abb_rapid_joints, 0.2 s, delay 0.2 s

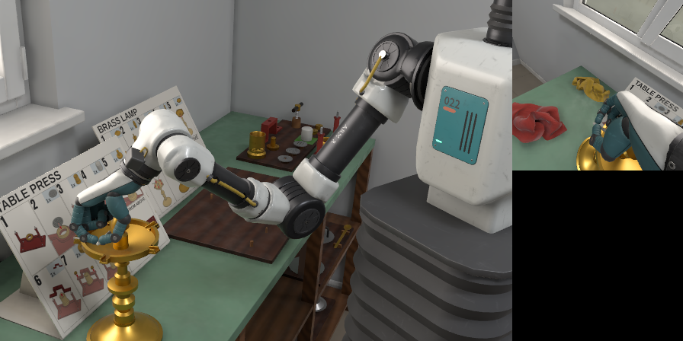R joints 26 13 102 -3 -92 46, 546 -331 267, 17 20 -97, 72 -69 -2, 0, tips 18 37 107, 20 52 107, 7 45 64, -10 42 57, -22 41 52. Torso joints 443. Base. Camera 887 541 834, -55 -72 -41, -81 59 5
MoveAbsJ [25.9,12.5,102.2,-2.7,-92.4,46.3], vmax, fine, tool0;
g_MoveTo 0.0;
Set_thumb [18.0,36.7,106.6];
Set_index [19.7,52.3,107.5];
Set_middle [6.9,44.5,64.5];
Set_ring [-9.8,41.9,57.1];
Set_little [-21.9,41.5,51.8];
Set_torso [442.9];
Set_base [0.0,0.0,0.0];

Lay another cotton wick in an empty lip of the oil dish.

MoveAbsJ [23.5,11.3,101.3,-4.1,-89.1,46.8], vmax, fine, tool0;
Set_thumb [18.4,39.4,105.9];
Set_index [20.3,48.1,104.8];
Set_middle [6.9,44.6,64.5];
Set_ring [-10.0,41.3,57.8];
Set_little [-21.6,41.5,51.7];
Set_base [0.0,-0.2,0.0];
